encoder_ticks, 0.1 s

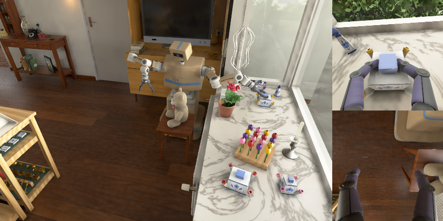R joints 153 51 -112 131 -84 32 76, 348 -318 -17, 0 0 -100, 0 100 0, 126, tips 0 -74 146, 0 74 147. L joints 111 13 66 88 56 -8 -10, 340 811 89, 1 85 -53, 100 -1 0, 33, tips 0 26 146, 0 -24 147. Torso joints 115. Base. Camera 2213 475 1110, -79 -25 -56, -28 96 -2
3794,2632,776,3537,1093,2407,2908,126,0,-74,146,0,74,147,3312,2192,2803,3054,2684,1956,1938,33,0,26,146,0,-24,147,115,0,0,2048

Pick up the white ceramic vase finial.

3794,2632,776,3537,1093,2406,2908,126,0,-74,146,0,74,147,3319,2193,2797,3051,2689,1961,1935,18,0,2,137,0,9,132,115,0,0,2048
